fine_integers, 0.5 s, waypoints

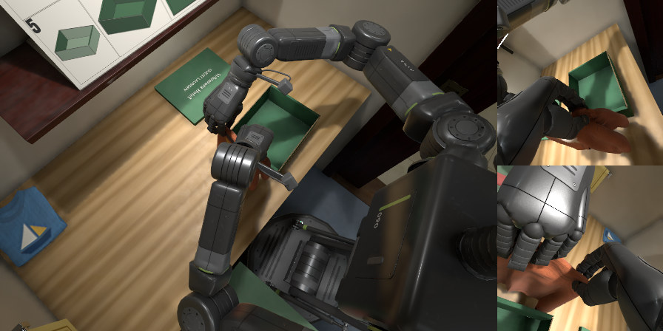R 472 -127 220, 2 6 -100, 26 96 6, 1, tips 16 43 122, 21 59 125, 3 59 125, -13 53 122, -27 54 109. L 362 -102 220, 0 -7 -100, -6 100 -7, 1, tips 17 -42 123, 23 -58 126, 5 -58 125, -13 -53 123, -28 -54 110. Base. Camera 296 172 857, 11 -34 -93, -89 -45 6
47228,-12749,21973,4033,31010,971,142,1570,4250,12216,2084,5929,12549,310,5855,12501,-1304,5285,12222,-2738,5392,10879,36235,-10166,22003,-880,31371,-1118,135,1684,-4175,12299,2260,-5826,12578,523,-5792,12494,-1289,-5274,12256,-2761,-5393,10966,0,0,0

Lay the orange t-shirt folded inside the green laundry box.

43701,-27314,15160,3910,30487,1498,0,2132,8017,9812,1949,3292,11312,497,4577,11950,-1294,5230,12205,-2734,5387,10880,32778,-24767,15164,-910,30880,956,0,2214,-8142,9770,1898,-3225,11327,512,-4485,11865,-1261,-5111,12193,-2763,-5385,10965,-1,2,1
